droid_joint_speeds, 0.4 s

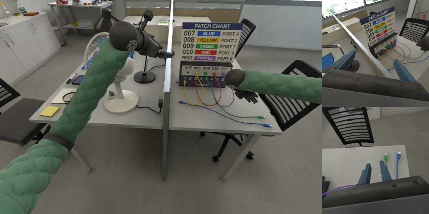R joints 83 63 -98 112 -134 110 131, 717 -513 112, 9 -73 -68, -99 -12 -1, 26. L joints 50 19 -34 122 -144 80 -1, 774 -32 375, 72 -56 -42, -70 -62 -36, 110. Torso joints 606. Base. Camera 145 -7 620, 72 -3 -69, -4 -100 0

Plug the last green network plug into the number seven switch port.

[-0.15, 0.08, -0.05, -0.15, 0.08, -0.02, 0.29, 0.77, -0.01, 0.00, 0.00, 0.00, 0.00, -0.01, 0.00, 0.00, 0.006, 0.000, 0.000, 0.000]
